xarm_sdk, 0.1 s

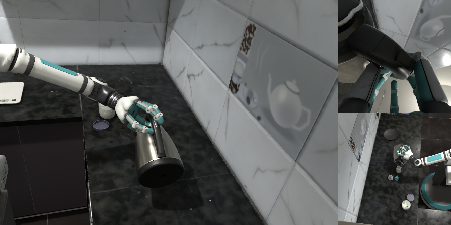R -45 -629 286, -67 -71 -21, -56 30 77, 38, tips 0 -7 141, 26 -13 145, 15 19 152, -30 39 148, -10 -3 146. Camera -779 -377 854, 78 -31 -55, -29 -95 12
arm.set_servo_cartesian([-44.9, -629.4, 285.9, 105.3, -37.0, -52.6])
arm.set_gripper_position(207)
arm.move_thumb(0.0, -7.4, 141.2)
arm.move_index(26.1, -13.3, 144.5)
arm.move_middle(15.1, 19.4, 152.5)
arm.move_ring(-30.4, 39.3, 147.6)
arm.move_little(-10.0, -3.3, 146.5)

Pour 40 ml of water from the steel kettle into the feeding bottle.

arm.set_servo_cartesian([-44.8, -629.0, 288.3, 104.4, -36.7, -52.1])
arm.set_gripper_position(188)
arm.move_thumb(0.0, 5.7, 130.6)
arm.move_index(25.6, -14.0, 144.5)
arm.move_middle(12.5, 16.8, 151.4)
arm.move_ring(-30.6, 39.3, 147.3)
arm.move_little(2.1, -0.1, 139.8)
